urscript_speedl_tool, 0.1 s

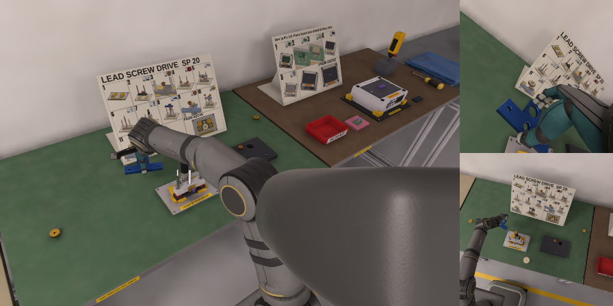R -195 655 676, -1 100 2, -28 -2 96, 55, tips 13 4 105, 20 72 105, 6 72 105. Base. Camera 788, 6 66 75, 100 -9 0

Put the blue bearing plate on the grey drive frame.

speedl(in_tool([-0.230, -0.072, -0.081, -0.04, -0.05, -0.76]), a=5)
rq_move(127)
set_thumb([0.000, 0.000, 0.000])
set_index([0.000, 0.000, 0.000])
set_middle([0.000, 0.000, 0.000])
set_base([0.000, 0.000, 0.00])
